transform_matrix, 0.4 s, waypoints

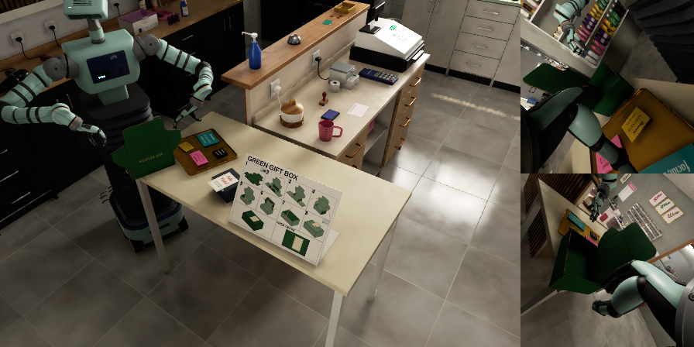R 402 -194 1035, 17 9 -98, 56 81 17, 26, tips 13 20 105, 18 59 105, 3 58 105. L 434 226 986, 11 -7 -99, -3 100 -7, 81, tips 13 30 90, 18 -110 90, 3 -108 93. Base. Camera 2054 -368 2113, -64 40 -65, 55 84 -2
right matrix: -0.807 0.565 0.171 0.402 0.584 0.807 0.090 -0.194 -0.087 0.173 -0.981 1.035; gripper: 0.026; thumb: 0.013 0.020 0.105; index: 0.018 0.059 0.105; middle: 0.003 0.058 0.105
left matrix: -0.994 -0.034 0.108 0.434 -0.041 0.997 -0.068 0.226 -0.106 -0.072 -0.992 0.986; gripper: 0.081; thumb: 0.013 0.030 0.090; index: 0.018 -0.110 0.090; middle: 0.003 -0.108 0.093
base: 0.000 0.000 0.000

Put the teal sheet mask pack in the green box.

right matrix: -0.807 0.564 0.173 0.402 0.583 0.807 0.091 -0.194 -0.088 0.174 -0.981 1.035; thumb: 0.012 0.020 0.105; index: 0.018 0.058 0.105; middle: 0.004 0.058 0.105
left matrix: -0.998 0.064 0.022 0.442 0.064 0.998 -0.015 0.295 -0.023 -0.013 -1.000 0.935; thumb: 0.013 0.017 0.100; index: 0.018 -0.095 0.101; middle: 0.003 -0.095 0.102
